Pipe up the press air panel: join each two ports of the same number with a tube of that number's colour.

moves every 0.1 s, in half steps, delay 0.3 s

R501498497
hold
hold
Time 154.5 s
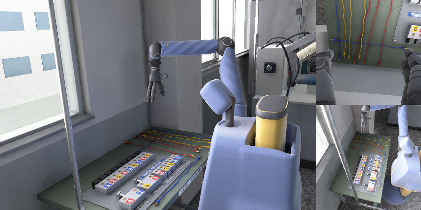C516 R495615701500600499453499412152t500408677i515590678m485590678e605535685

R501496496
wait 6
R501494497
R501488497e499494504
R501478497e500482506
R501468496e500472506
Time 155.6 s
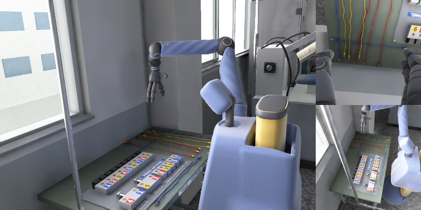C516 R495614701500600500453499412152t500408677i515590678m485590678e605535684

R501460496e497466505
R501452497e499462503
R501446497e497458497
R501450496e497460499
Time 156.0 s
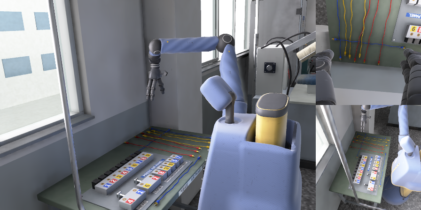C516 R495608701500600500453499412152t500408677i515590678m485590678e605529684

R501458496e497464505
R501456497e497462505
R501458497e499464504
R501458497e499464504
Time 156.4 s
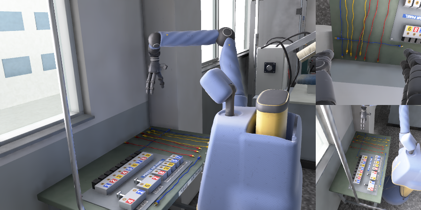C516 R495597701500600500453499412152t500408677i515590678m485590678e605519683

R501460497e497464505
R501458496e497462505
R501456496e497462505
R501456496e499462504
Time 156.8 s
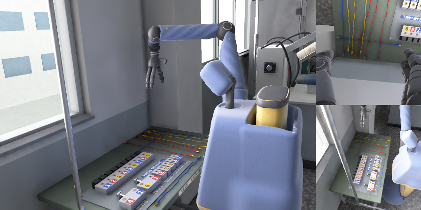C516 R496588701500600500453499412152t500408677i515590678m485590678e605510683

R501456497e499462504
R501456497e497462505
R501456496e497462505
R501456496e497462505
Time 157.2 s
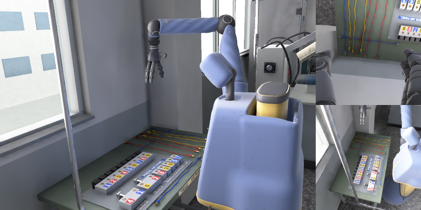C516 R495579701500600500453499412152t500408677i515590678m485590678e605501683

R501458496e499464504
R501460497e499466504
R501460497e498466507
R501458496e497464505
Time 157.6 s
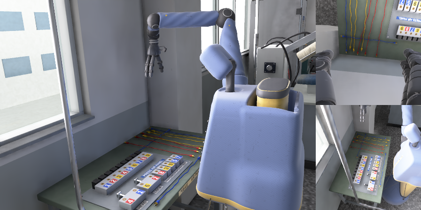C516 R495570701500600500453499412152t500408677i515590678m485590678e605492683

R501458496e499462504
R501456496e499462504
R501460497e499466509
R501468497e500470513
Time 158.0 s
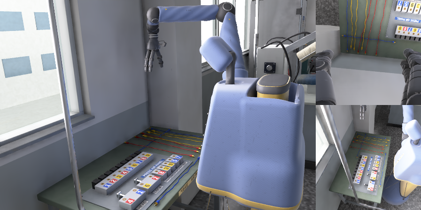C516 R495561701500600499453499412152t500408677i515590678m485590678e605483683

R501478496e500478513
R501488496e500490506
hold
hold
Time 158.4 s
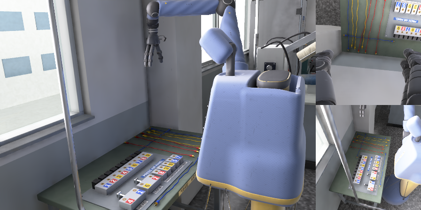C516 R495555701500600499453499412152t500408677i515590678m485590678e605476685

hold
hold
hold
R501494497
R501486496e499494504
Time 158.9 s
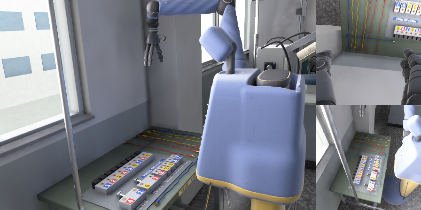C516 R495555701500600500453499412152t500408677i515590678m485590678e605475685

R501476496e500482506
R503468495e500472506
R503460495e499466504
R501452496e496462501
R501446497e495458497
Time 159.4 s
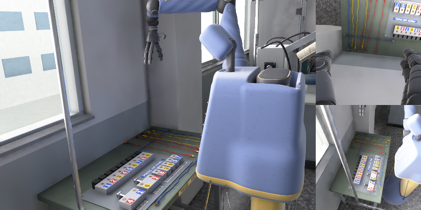C516 R495550701500600500453499412152t500408677i515590678m485590678e605471684

R501452497e498460501
R501452496e499460503
R501456496e497462505
R501456496e497462505
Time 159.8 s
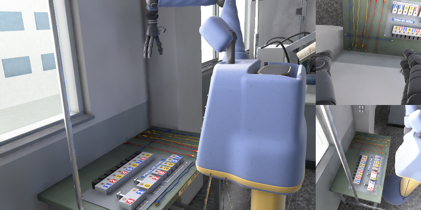C516 R495540701500600500453499412152t500408677i515590678m485590678e605461683

R501460496e498464507
R501458496e497464505
R501458497e499464504
R501456496e499464504
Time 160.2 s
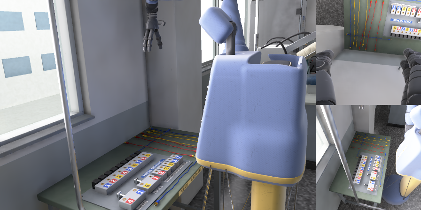C516 R495531701500600500453499412152t500408677i515590678m485590678e605452683

R501458496e497464505
R501456496e499462504
R503456495e499462504
R503454495e499462504
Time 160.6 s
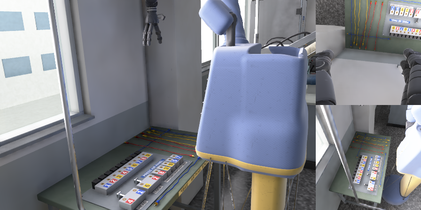C516 R495521701500600500453499412152t500408677i515590678m485590678e605443683

R501456497e497464505
R501458497e497464505
R501460496e497464505
R501460496e497464505
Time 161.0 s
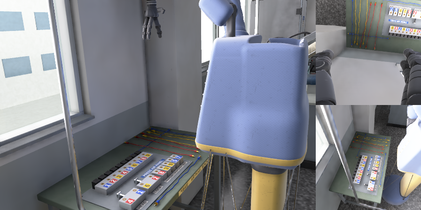C516 R495512701500600500453499412152t500408677i515590678m485590678e605434683

R501458496e497464505
R503458495e500464506
R503458495e500464506
R501460496e498466507
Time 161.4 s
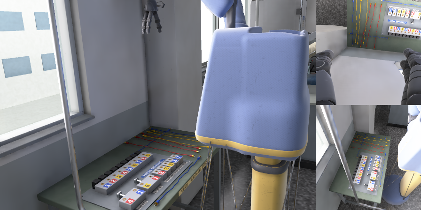C516 R495504701500600500453499412152t500408677i515590678m485590678e605425683

R501468496e499468511
R501478496e500478513
R501486496
hold
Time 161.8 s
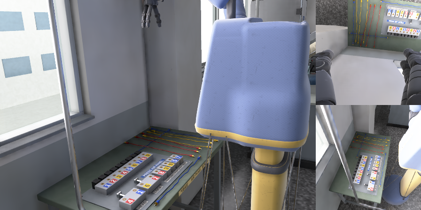C516 R495496701500600499453499412152t500408677i515590678m485590678e605417684

hold
hold
R503496495
hold
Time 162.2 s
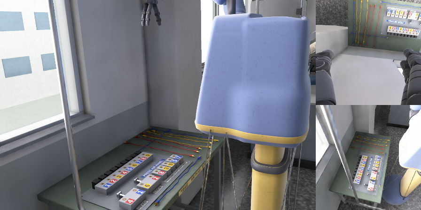C516 R495494701500600499453499412152t500408677i515590678m485590678e605415684

B498503500
B493510500
B486519499
B480529498
B475537498
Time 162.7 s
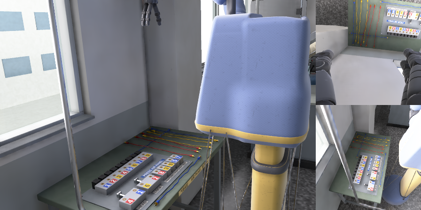C516 R495495701500600499453499412152t500408677i515590678m485590678e606415682

B470543498
B466549498
B464552498
B465551498
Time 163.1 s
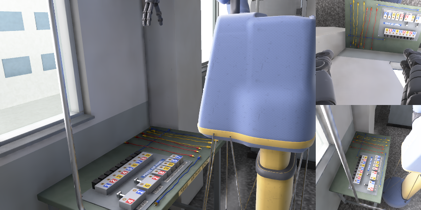C516 R499494683500600500453499412152t500408677i515590678m485590678e609415663

B465551498
B467548498
B469544498
B475536498
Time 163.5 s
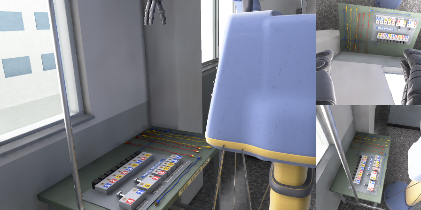C516 R503494656500600500452499412152t500408677i515590678m485590678e613415636

B480529499
B486520499
B493510500
hold
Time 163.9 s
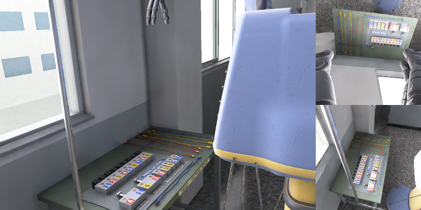C516 R506494634500600500452500412152t500408677i515590678m485590678e616415616

hold
hold
hold
R503496484500498500500t500501500i500499500m500499500
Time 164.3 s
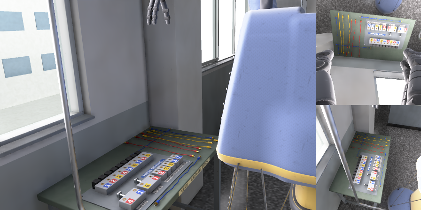C516 R507495631500600499452499412152t500408677i515590678m485590678e616416613

R507518489500488500500t500509500i500491500m500491500e511506507
R513544494501476502500t500512500i500488500m500488500e521516521
R520574496499460504500t500511499i500489499m500489499
R525598494499446504500t500508499i500490499m500490499
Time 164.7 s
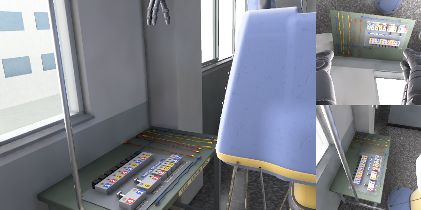C516 R507495630500600499453499411152t500409677i515589678m485589678e617415612

R531616491499436504500t500507500i500489500m500489500
R531620484497432505500t500506500i500488500m500488500
R532620482495432504500t500506500i500488500m500488500e533564565
R533620484497432503500t500507500i500488500m500488500e526566563
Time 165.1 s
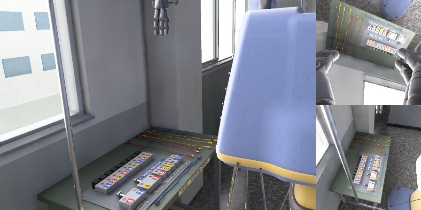C516 R511514630498600499487499401128t500423676i515574678m485574678e625424623

R533622486497432503500t500508500i500488500m500488500
R534622487495432504500t500508500i500488500m500488500
R536622487495432504500t500509500i500488498m500488498
R536622489495432504500t500509500i500488492m500488492
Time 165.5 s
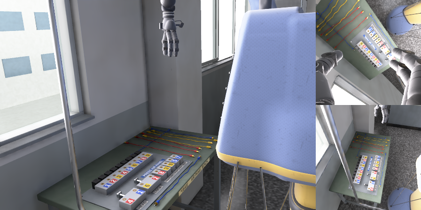C516 R518543627497600495539497408105t500431677i515559678m485559678e630437635

R536622489494432502500t500510500i500488487m500488487
R534622489496432499500t500510500i500488485m500488485e478554544
R534620489496432499500t500510498i500489490m500489490e471554542
R536622489496432499500t500512490i500489495m500489495e463548537
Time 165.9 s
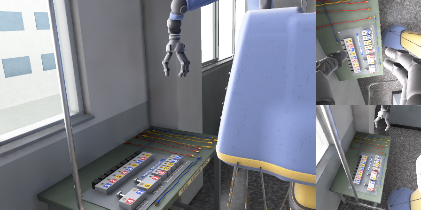C516 R526571625499599490581495442078t500442677i515543673m485543673e629448644

R537620491496432499500t500512485i500491498m500491498e453544531
R535622491496432499500t500512485e442544530
R536622493496432499500t500510491i500495500m500495500
R536620493497432499500t500508496i500495500m500495500
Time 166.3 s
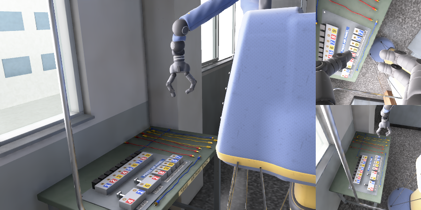C516 R534600623506599487599493491049t500457671i515529661m485529661e619458652

R536618493497432499500t500506499
R534616494497430497500t500505500
R531604499499430496500t500507500
R530592501499428496500t500503499i500499499m500499499
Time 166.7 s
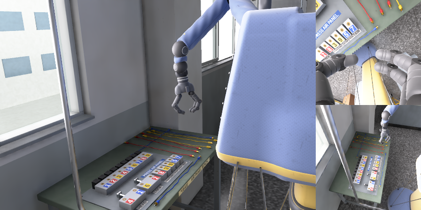C516 R542628622515598490590491543030t500470658i515522660m485522660e600468657

R528574504499428496500t500507497i500494498m500494498e428550505
R525558507501430496500t500501500i500499500m500499500e445550506
R522546510503430495500t500506498i500496498m500496498e466558513
R520540511503430495500t500500502i500503501m500503501e479560515
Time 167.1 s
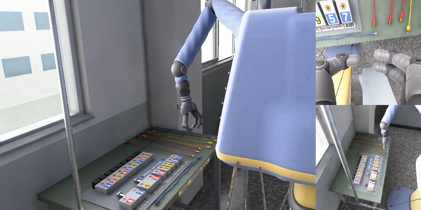C516 R549651623523597498553489584022t500476658i515520660m485520660e579478658

R516538512503430495500e466546504
R516538512505430494500e453534496
R514538510506434494500e445532490
R516538510506440494500e423520476
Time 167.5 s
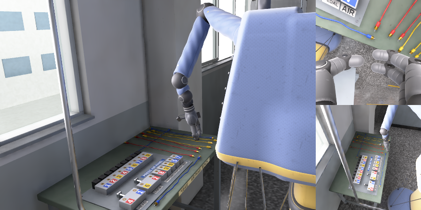C516 R553662626524596512501487599016t500479658i515518659m485518659e570489660

R511528507507458496500e401496457
R503510501504482499500e427488462
R501498497
hold
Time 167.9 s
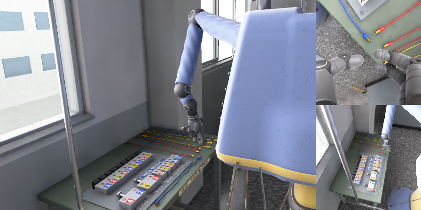C516 R556671630520594527454485588019t500478659i515520660m485520660e552493653

R504498501500502500500
hold
hold
hold
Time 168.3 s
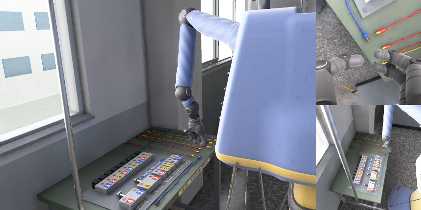C516 R557672630519594528451484586019t500478659i515520660m485520660e549492651

R501496496
hold
R503496497
R503494495
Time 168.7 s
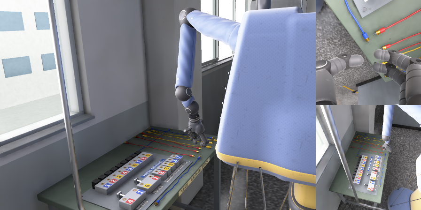C516 R556672630519594528451484586019t500478659i515520660m485520660e548492651

R502494493
hold
hold
hold
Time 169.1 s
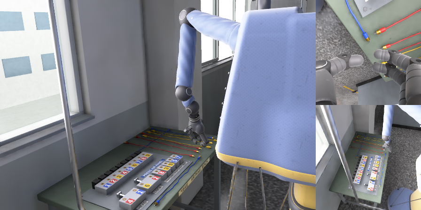C516 R557671630519594528451484586019t500478659i515520660m485520660e548491651

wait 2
R501496497e509502503
Re513502502
Re515502502
Re515502500
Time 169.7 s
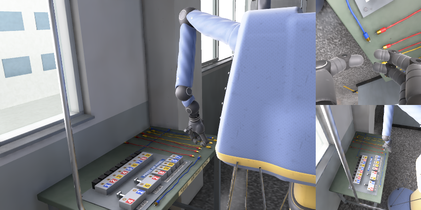C516 R557671629519594528451484586019t500478659i515520660m485520660e549491651

Re516502499
Re520502498
Re522502497
R501494497e522502497
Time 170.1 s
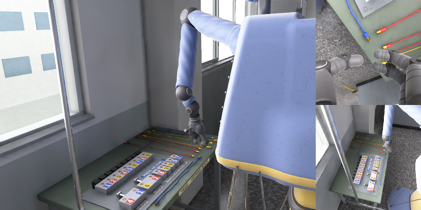C516 R557671629519594528451484586019t500478659i515520660m485520660e551491650

Re522502495
Re522504495
Re522506495
Re522504495
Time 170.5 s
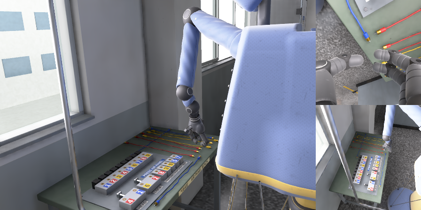C516 R557671629519594528451484586019t500478659i515520660m485520660e555491649

Re521506493
Re523506493
Re525506492
R501498497e525506492
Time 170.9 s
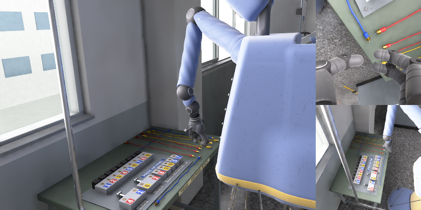C516 R557671629519594528451484586019t500478659i515520660m485520660e559491647

Re527508492
Re529508491
Re528508489
R501498497e524508490
